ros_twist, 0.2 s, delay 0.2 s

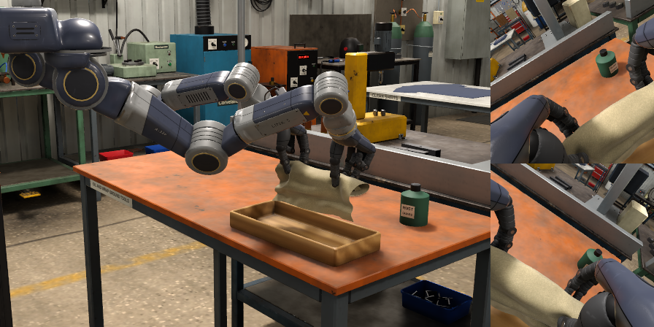R 594 -402 141, -3 17 -98, 96 27 1, 25, tips 15 25 125, 24 65 126, 5 65 127, -10 43 56, -22 42 51. L 564 -259 143, 4 -17 -99, -99 -14 -1, 23, tips 17 -24 125, 23 -63 126, 8 -61 125, -11 -43 56, -22 -42 51. Base. Camera -252 -1469 499, 48 85 -23, 87 -49 0

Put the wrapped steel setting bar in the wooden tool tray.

right_twist: {linear: {x: -0.006, y: -0.002, z: -0.136}, angular: {x: 0.00, y: 0.00, z: 0.00}}
right_gripper: {position: 0.011}
right_thumb: {thumb_x: 0.000, thumb_y: 0.000, thumb_z: 0.000}
right_index: {index_x: 0.000, index_y: 0.000, index_z: 0.000}
right_middle: {middle_x: 0.000, middle_y: 0.000, middle_z: 0.000}
right_ring: {ring_x: 0.000, ring_y: 0.000, ring_z: 0.000}
right_little: {little_x: 0.000, little_y: 0.000, little_z: 0.000}
left_twist: {linear: {x: -0.006, y: -0.002, z: -0.136}, angular: {x: 0.00, y: 0.00, z: 0.00}}
left_gripper: {position: 0.008}
left_thumb: {thumb_x: 0.000, thumb_y: 0.000, thumb_z: 0.000}
left_index: {index_x: 0.000, index_y: 0.000, index_z: 0.000}
left_middle: {middle_x: 0.000, middle_y: 0.000, middle_z: 0.000}
left_ring: {ring_x: 0.000, ring_y: 0.000, ring_z: 0.000}
left_little: {little_x: 0.000, little_y: 0.000, little_z: 0.000}
cmd_vel: {linear: {x: 0.000, y: 0.000}, angular: {z: 0.00}}
